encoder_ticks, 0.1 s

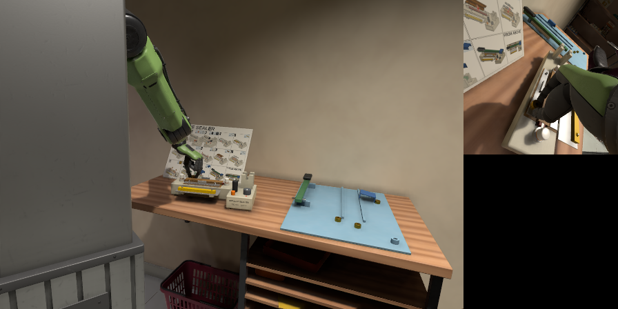R joints 23 36 59 -105 116, 402 -552 899, 0 0 -100, -74 -68 0, 6, tips 14 31 124, 16 59 125, 7 45 62, -10 43 55. Torso joints 830. Base. Camera -649 36 1235, 78 -59 -20, -59 -80 4
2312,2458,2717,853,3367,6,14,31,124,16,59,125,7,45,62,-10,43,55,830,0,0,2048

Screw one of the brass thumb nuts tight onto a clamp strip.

2337,2456,2678,844,3399,0,19,53,116,19,40,117,7,45,62,-10,42,55,830,0,0,2048
